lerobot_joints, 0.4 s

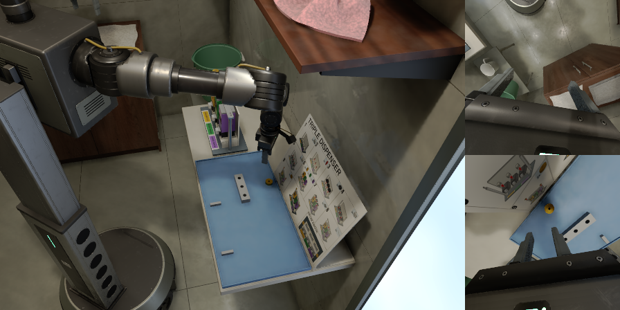R joints 85 71 -122 91 -53 -2 13, 399 -570 965, 1 0 -100, -99 -11 -1, 37. L joints 125 36 -126 98 -73 25 147, 539 330 1261, 0 0 -100, 0 100 0, 110. Torso joints 934. Camera -493 -888 1941, 62 32 -72, 47 -88 1
{"right_j1.pos": 85.3, "right_j2.pos": 71.3, "right_j3.pos": -122.4, "right_j4.pos": 91.1, "right_j5.pos": -52.8, "right_j6.pos": -2.3, "right_j7.pos": 13.4, "right_grip.pos": 33, "left_j1.pos": 125.1, "left_j2.pos": 36.5, "left_j3.pos": -126.0, "left_j4.pos": 98.0, "left_j5.pos": -72.8, "left_j6.pos": 25.4, "left_j7.pos": 146.6, "left_grip.pos": 100, "t1.pos": 934.3}

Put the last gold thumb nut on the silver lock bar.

{"right_j1.pos": 72.2, "right_j2.pos": 68.6, "right_j3.pos": -122.0, "right_j4.pos": 80.5, "right_j5.pos": -40.8, "right_j6.pos": 0.9, "right_j7.pos": 3.2, "right_grip.pos": 33, "left_j1.pos": 125.0, "left_j2.pos": 36.6, "left_j3.pos": -126.1, "left_j4.pos": 98.0, "left_j5.pos": -72.7, "left_j6.pos": 25.4, "left_j7.pos": 146.5, "left_grip.pos": 100, "t1.pos": 934.8}
